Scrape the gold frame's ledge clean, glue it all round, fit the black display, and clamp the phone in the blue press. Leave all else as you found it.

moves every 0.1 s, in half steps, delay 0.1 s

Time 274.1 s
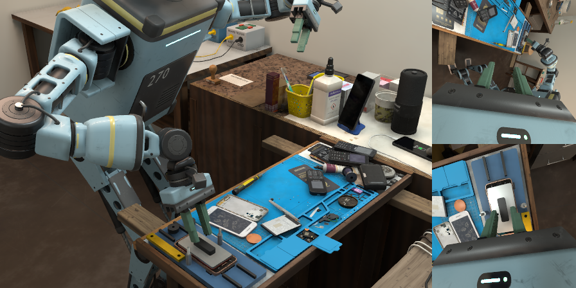C528 R491679475529591471429500430027e404612473 L557615611472569434453430446041e552610714

R408492528
R403506530
R412514526
R446526516
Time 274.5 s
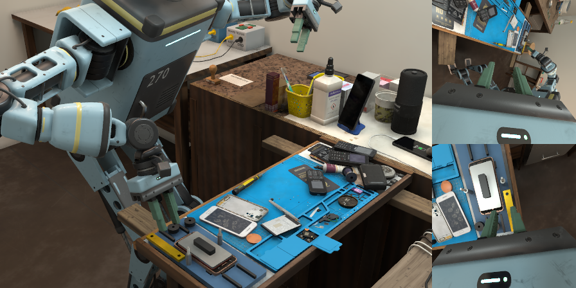C528 R472677480529591470429500430027e387604478 L557615611472569434453430446041e552610714

R479532506
R497524501
hold
hold
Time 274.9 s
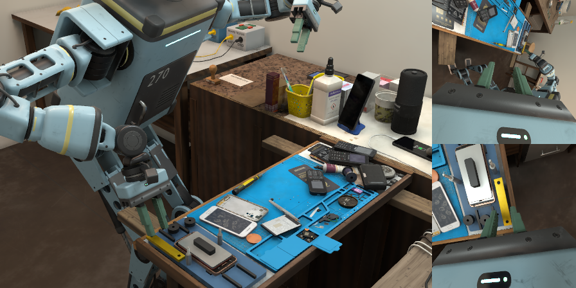C528 R468682482529591471429500430027e382602481 L557615611472569434453430446041e552610714

hold
R504508497
R507520495502498501500
R509528491
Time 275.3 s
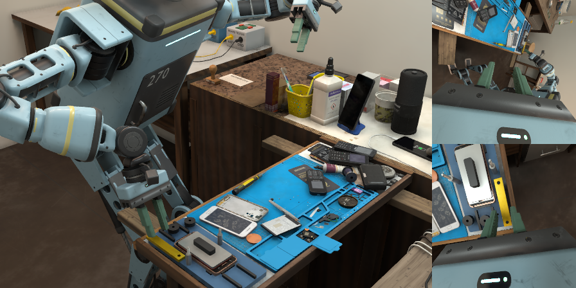C528 R468683482529591471429500430027e383603480 L557615611472569434453430446041e552610714

R510530489500498500500
R509524491
R507518495
R504510497
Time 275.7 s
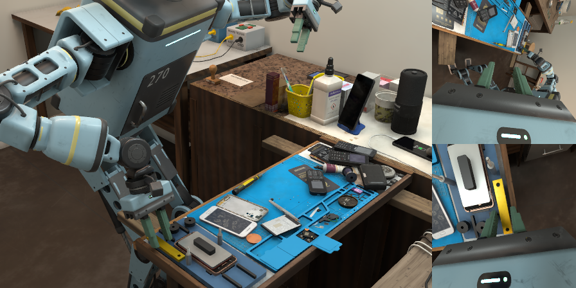C528 R470689480529591472430500429027e386605479 L557615611472569434453430446041e552610714

hold
hold
R500500500500500500495
hold
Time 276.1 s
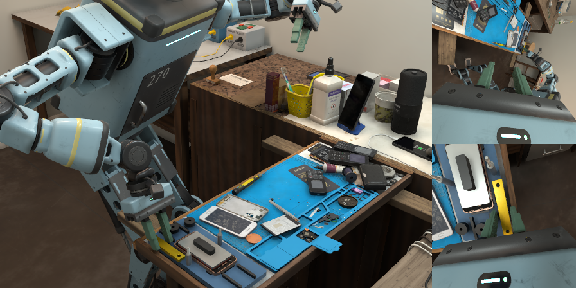C528 R470690479529591471430500429027e387606479 L557615611472569434453430446041e552610714

R500500500500500500495
hold
R500500500500500500495
hold
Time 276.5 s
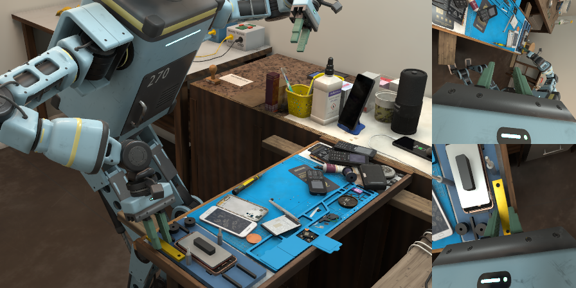C528 R470690479529591471430500429019e387606479 L557615611472569434453430446041e552610714

R500500500500500500495
hold
R500500500500500500504
hold
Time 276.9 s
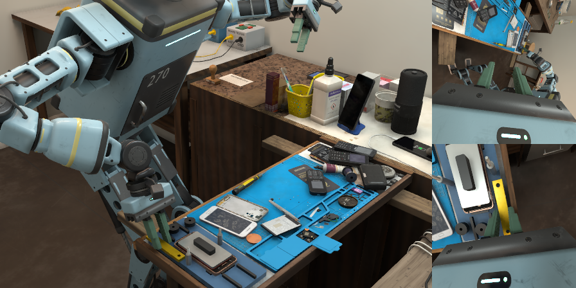C528 R470690479529591471430500429019e387606479 L557615611472569434453430446041e552610714

hold
R500482500500498500500
R500464500500494500500
R503446499500486500500
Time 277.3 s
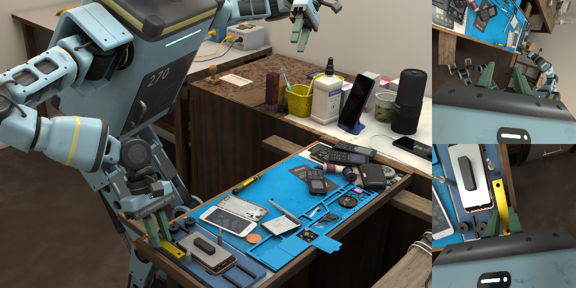C528 R470687479529591472431500428019e386605479 L557615611472569434453430446041e552610714

R505440498500480500500
R512454495500472500500
R517476493500466500500
R520492490501464498500
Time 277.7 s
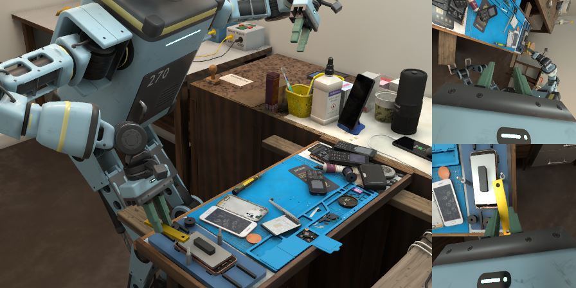C528 R472677479533591477444500417019e382601481 L557615611472569434453430446041e552610714

R520498490501460498500
R521500488500452500500
R524500487500444500500
R529502485499438497500
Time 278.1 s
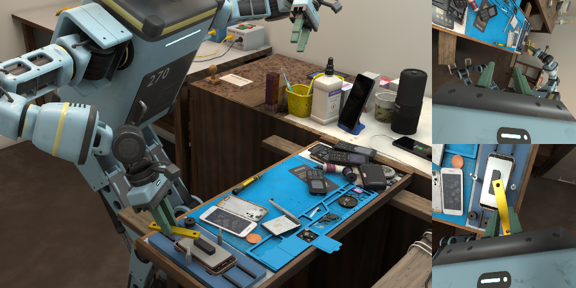C528 R476677476539592490473500404019e382601481 L557615611472569434453430446041e552610714

R530502484499432497500
R530502484500430500500
R528500483500430500500
R528500485498432499500
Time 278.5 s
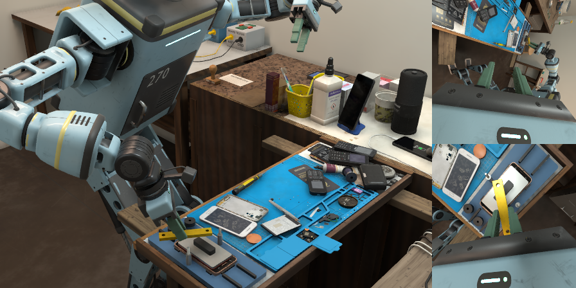C528 R483677473539591510522501403019e387604478 L557615611472569434453430446041e552610714

R525500485498438499500e547518481
R520500487500448500500e545514484
R515498487500458500500e539512488
R510502494500470500500e529508492
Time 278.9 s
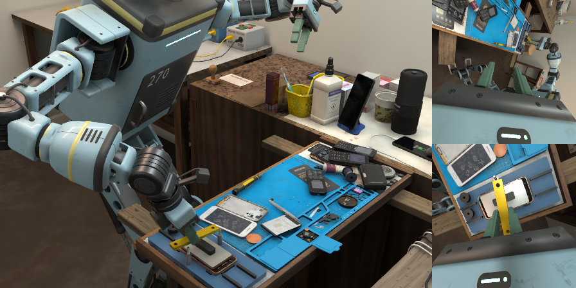C528 R488677470532591525560500420019e396608475 L557615611472569434453430446041e552610714

R507502495498480499500
hold
R500500500500498500500
hold
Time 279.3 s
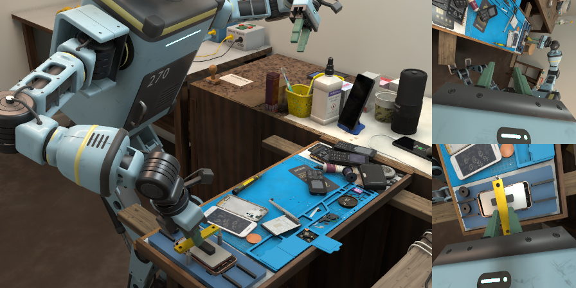C528 R489677469529591528570500429019e401609473 L557615611472569434453430446041e552610714

hold
R509500509
R518500518
R519504520500498500500
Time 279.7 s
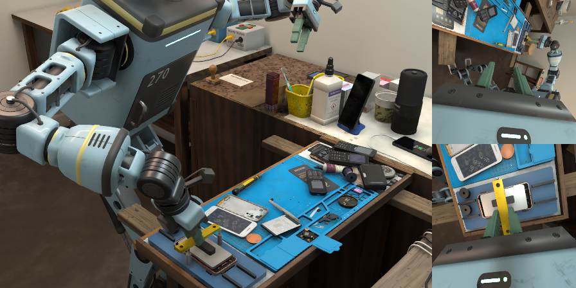C528 R490677470529591528570500428019e401609473 L557615611472569434453430446041e552610714

R514508516
R509512509
R504512502
R500508500
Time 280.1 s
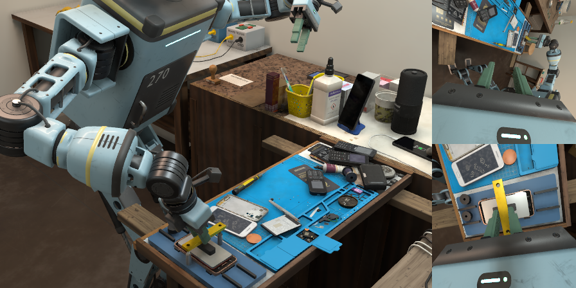C528 R493679473529591529570500429019e404610473 L557615611472569434453430446041e552610714

hold
hold
hold
R500508500
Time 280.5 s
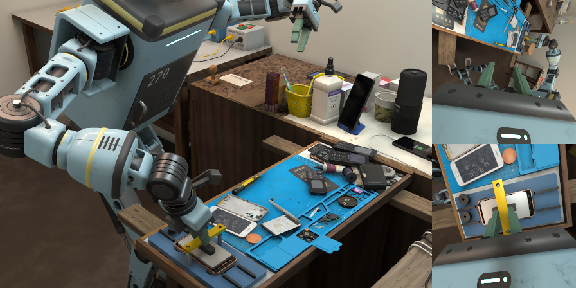C528 R493680473529591529570500429019e404611473 L557615611472569434453430446041e552610714

R500516500
R500518500
R500516500
R500510500
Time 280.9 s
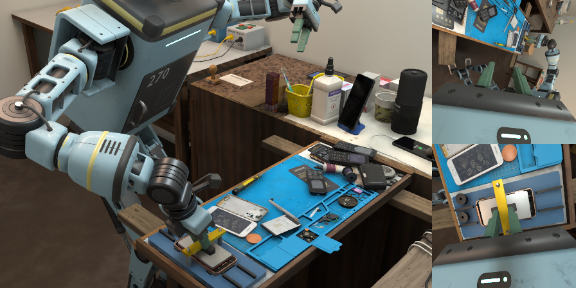C528 R493683473529591529570500429019e404612473 L557615611472569434453430446041e552610714

hold
hold
R500506500500500500510
R500506500500500500509
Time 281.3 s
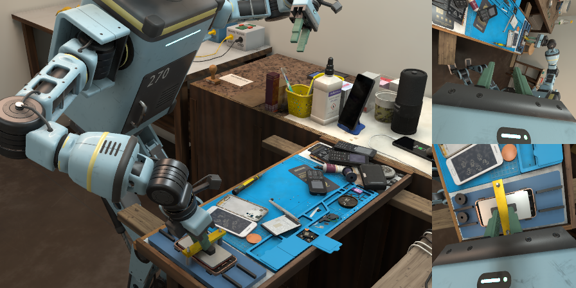C528 R493683473529591529570500429019e404612473 L557615611472569434453430446041e552610714

hold
hold
R500498500
R500482500
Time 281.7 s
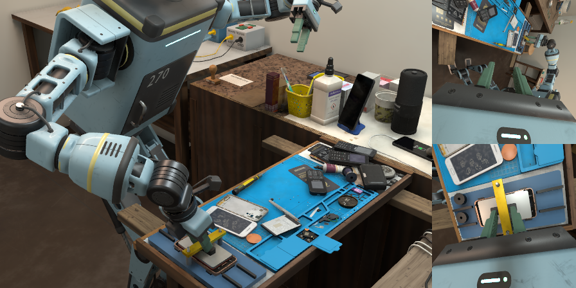C528 R493684473529591529570500429028e405612473 L557615611472569434453430446041e552610714

R498464504499500502503
R490460524492496507500
R483468552482490514504
R476484575474486521500
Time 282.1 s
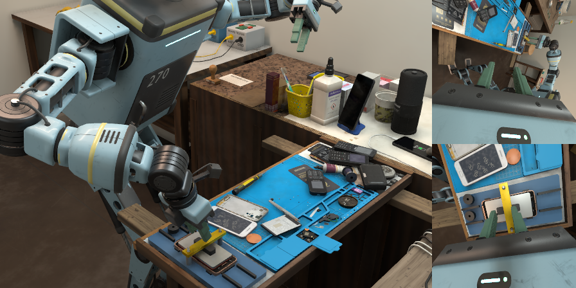C528 R491677476525593525572500430035e403610473 L557615611472569434453430446041e552610714

R471500591469484527504
R470508592469482527500
R474512581471484524500
R483524549481490515500
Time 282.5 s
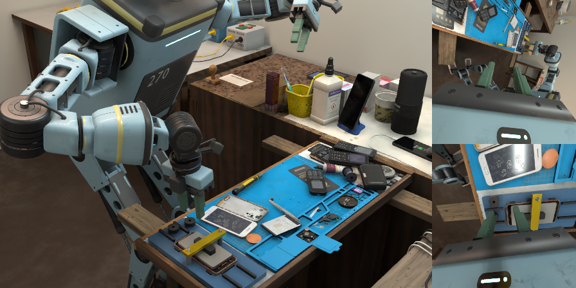C528 R486677495505600506580499440039e408611472 L557615611472569434453430446041e552610714

R492532521494496508500e526506497
R497524505e510502498
hold
R500502500
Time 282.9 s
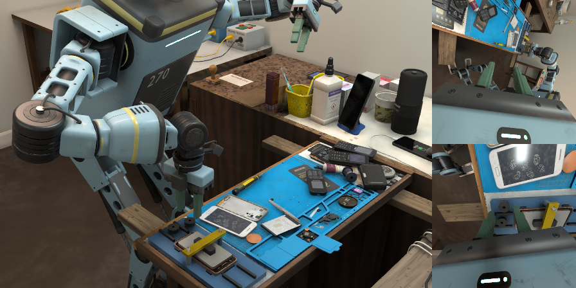C528 R484682500500600500582500442039e414613471 L557615611472569434453430446041e552610714

hold
R500504500
R500518500
R500532500
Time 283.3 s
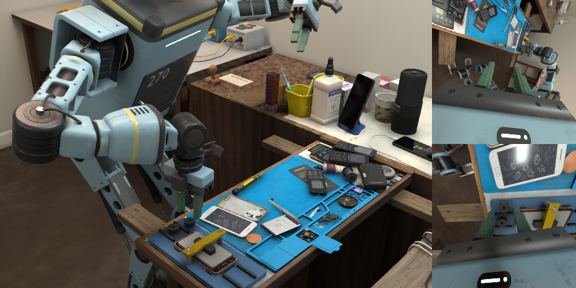C528 R484683500500600500582500442039e414613471 L557615611472569434453430446041e552610714

R500536500
R500532500
R499520497
hold
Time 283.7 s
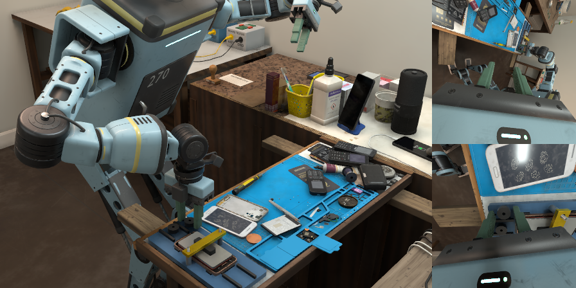C528 R484690500499600500582501442039e415616472 L557615611472569434453430446041e552610714

R500500500
R500498500500500500497
hold
R500500500500500500497
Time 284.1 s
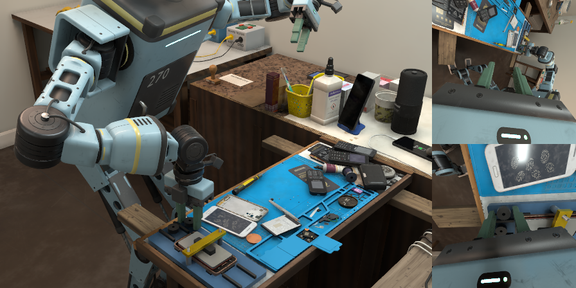C528 R484690499500600500582500442036e415616472 L557615611472569434453430446041e552610714

hold
R500500500500500500497
hold
R500500500500500500497
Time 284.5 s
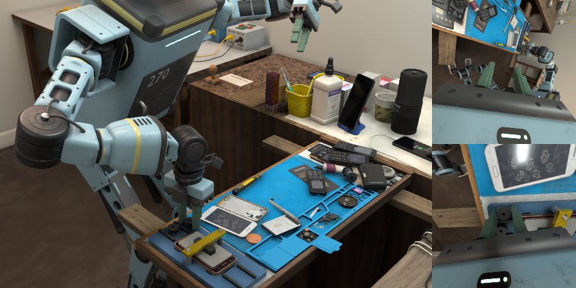C528 R484690499500600500582500442030e415616472 L557615611472569434453430446041e552610714

hold
R500500500500500500497
hold
hold
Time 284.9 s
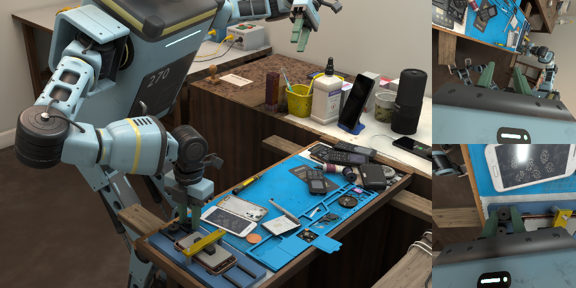C528 R484690499500600500582500442027e415616472 L557615611472569434453430446041e552610714

R500500500500500500497
hold
hold
R500482500500496500500
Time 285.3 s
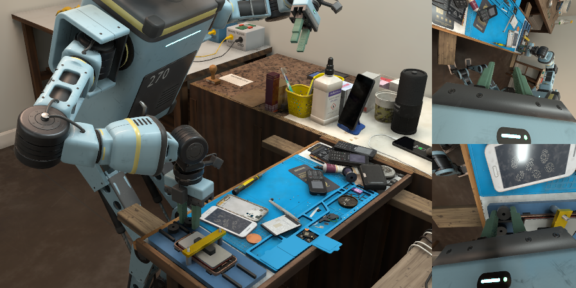C528 R484690499500600500582500442027e415616472 L557615611472569434453430446041e552610714

R502464501500492500500
R504446495500486500500
R510442489500478500500
R520456477500470500500
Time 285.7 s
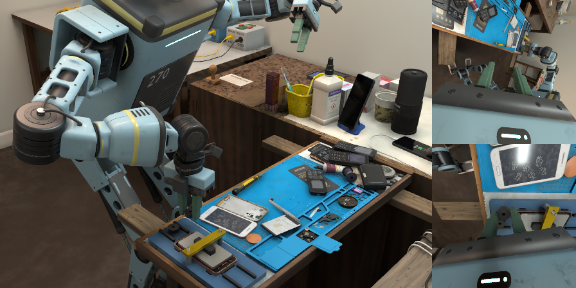C528 R485681499500600500586500449027e414614471 L557615611472569434453430446041e552610714

R528480465500464500500
R537496456500456500500
R545500449500450500500e530494497
R551500442501446498500
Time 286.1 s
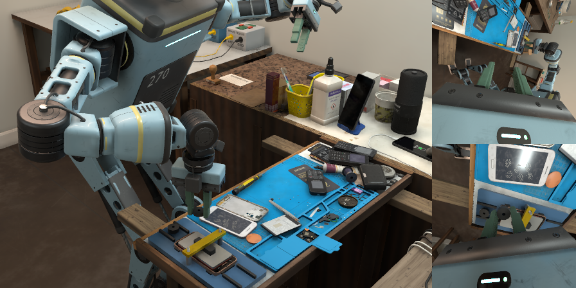C528 R491677491499600500597501476027e417612471 L557615611472569434453430446041e552610714

R550500440501444498500
R543502450500450500500
R535500459498460499500
R526500470498470499500
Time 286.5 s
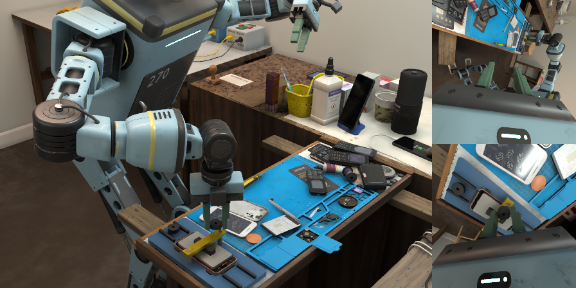C528 R501677479499600501599500513027e425612471 L557615611472569434453430446041e552610714

R516500481500480500500
R507500490
hold
R500500500498500499500
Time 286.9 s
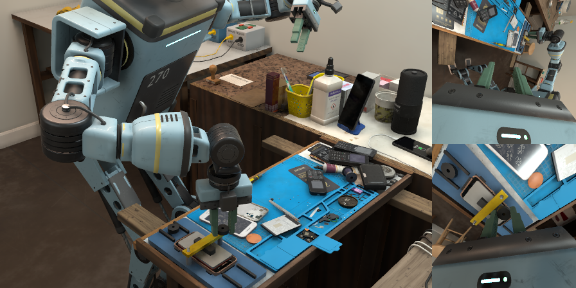C528 R504677476499600500597500525027e428612471 L557615611472569434453430446041e552610714

hold
hold
R497500514
R493500528
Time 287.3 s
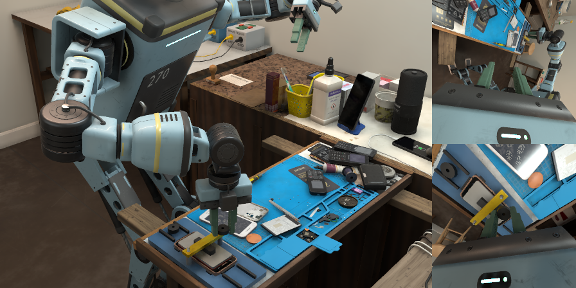C528 R504677476500600500597500525027e428612471 L557615611472569434453430446041e552610714

R492502530
R492506525
R495512515
R497514505
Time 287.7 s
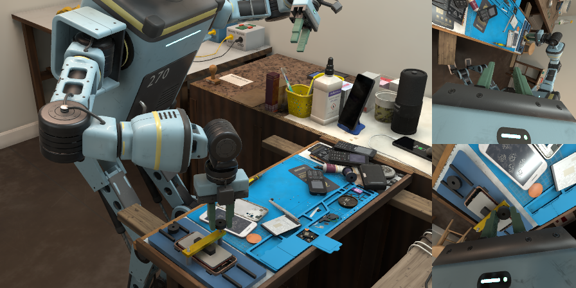C528 R503678482500600499597500525027e427613471 L557615611472569434453430446041e552610714

R500510500
hold
hold
hold
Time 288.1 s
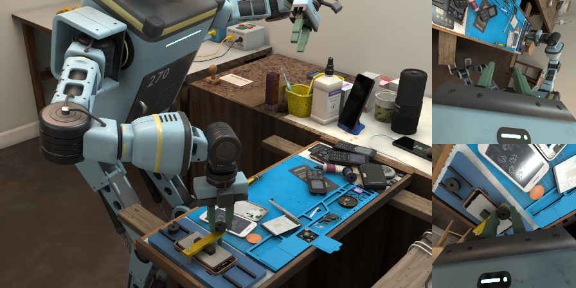C528 R503680482500600500597500525027e427614471 L557615611472569434453430446041e552610714

R500500500
R500502500500508500500
R500504500500546500500
R500504500500586500500
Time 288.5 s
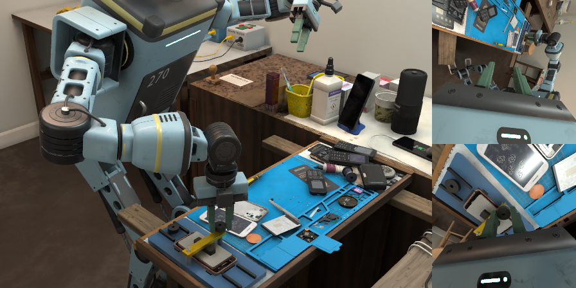C528 R503680482500600500598500519027e427614471 L557615611472569434453430446041e552610714

R500504500500606500500e500500500
R500504500500612500500
R501502498500612500500
R503502499499612502500
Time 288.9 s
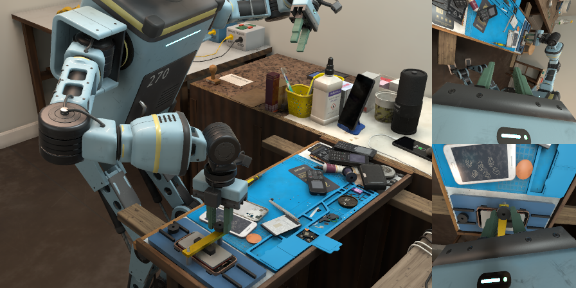C528 R502680482500600500584500446027e427614471 L557615611472569434453430446041e552610714

R503502499499612502500
R504502497498612499500e502500501
R504502497498612499500
R504502497498614499500
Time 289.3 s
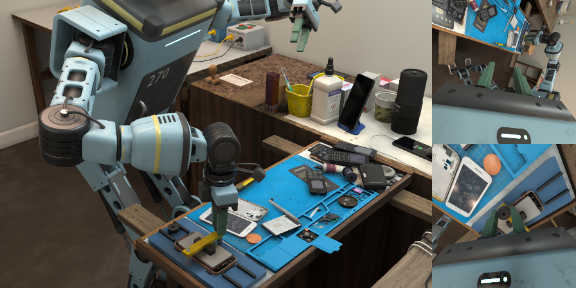C528 R502680482500600500518500402027e427615471 L557615611472569434453430446041e552610714

R504502495498614499500
R504502495497612501500
R504502495497612501500e504502500
R505502494497612501500
